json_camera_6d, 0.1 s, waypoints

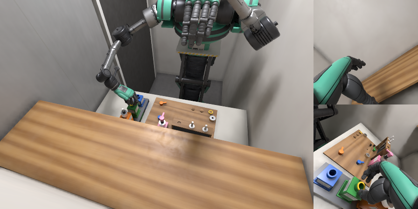R -151 -14 924, 8 64 76, 95 17 -25, 25, tips 15 27 125, 24 68 125, 6 67 126, -10 40 66, -21 39 60. L 88 -171 420, -7 91 40, 28 -36 89, 96, tips 15 12 123, 21 -106 124, 4 -106 125, -13 -107 122, -28 -104 102. Base. Camera 855, -8 -62 -78
{"right": {"position": [-0.151, -0.014, 0.924], "rotation": [0.290, -0.745, 0.601, 0.954, 0.174, -0.245], "gripper": 0.025, "thumb": [0.015, 0.027, 0.125], "index": [0.024, 0.068, 0.125], "middle": [0.006, 0.067, 0.126], "ring": [-0.010, 0.040, 0.066], "little": [-0.021, 0.039, 0.060]}, "left": {"position": [0.088, -0.171, 0.420], "rotation": [-0.957, -0.176, 0.230, 0.281, -0.364, 0.888], "gripper": 0.096, "thumb": [0.015, 0.012, 0.123], "index": [0.021, -0.106, 0.124], "middle": [0.004, -0.106, 0.125], "ring": [-0.013, -0.107, 0.122], "little": [-0.028, -0.104, 0.102]}, "base": [0.000, 0.000, 0.000]}

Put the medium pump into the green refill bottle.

{"right": {"position": [-0.130, -0.025, 0.890], "rotation": [0.301, -0.742, 0.599, 0.950, 0.180, -0.254], "gripper": 0.017, "thumb": [0.015, 0.030, 0.125], "index": [0.024, 0.063, 0.125], "middle": [0.006, 0.063, 0.125], "ring": [-0.010, 0.040, 0.067], "little": [-0.021, 0.039, 0.059]}, "left": {"position": [0.088, -0.171, 0.420], "rotation": [-0.956, -0.178, 0.232, 0.283, -0.366, 0.886], "gripper": 0.096, "thumb": [0.015, 0.012, 0.123], "index": [0.021, -0.106, 0.124], "middle": [0.004, -0.106, 0.125], "ring": [-0.013, -0.107, 0.122], "little": [-0.028, -0.104, 0.102]}, "base": [0.000, 0.000, 0.000]}
